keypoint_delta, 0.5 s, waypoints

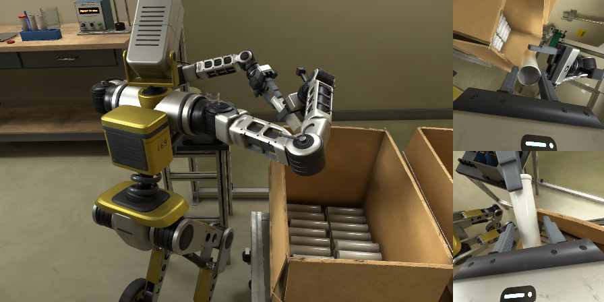R 187 544 1130, -34 76 56, 86 0 51, 58. L 151 514 1187, 44 45 -78, 23 -89 -39, 41. Base. Camera 1483, -2 51 86, 100 4 0

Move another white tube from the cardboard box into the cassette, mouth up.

R600561396546505543567523462 L397407571489586540477544549 B500500500
